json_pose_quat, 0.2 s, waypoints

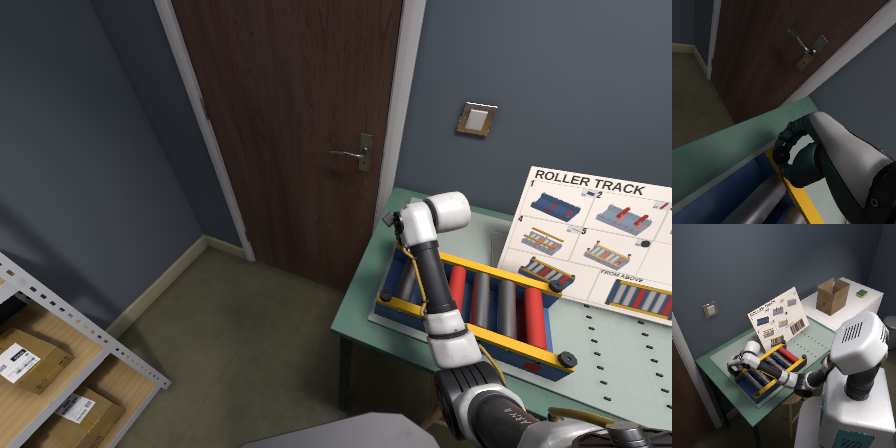R 524 -298 93, 0 1 -100, 100 -9 0, 15, tips 3 33 122, 25 62 125, 7 64 125, -10 42 56, -22 42 51. Base. Camera 73 -19 653, 69 -14 -71, -20 -98 0
{"arm": {"position": [0.524, -0.298, 0.093], "rotation": [0.004, -0.740, -0.673, -0.004], "gripper": 0.015, "thumb": [0.003, 0.033, 0.122], "index": [0.025, 0.062, 0.125], "middle": [0.007, 0.064, 0.125], "ring": [-0.010, 0.042, 0.056], "little": [-0.022, 0.042, 0.051]}, "base": [0.000, 0.000, 0.000]}

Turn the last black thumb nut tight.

{"arm": {"position": [0.523, -0.300, 0.094], "rotation": [0.002, -0.741, -0.671, 0.000], "gripper": 0.000, "thumb": [0.027, 0.061, 0.111], "index": [0.021, 0.049, 0.120], "middle": [0.006, 0.049, 0.119], "ring": [-0.011, 0.043, 0.055]}}
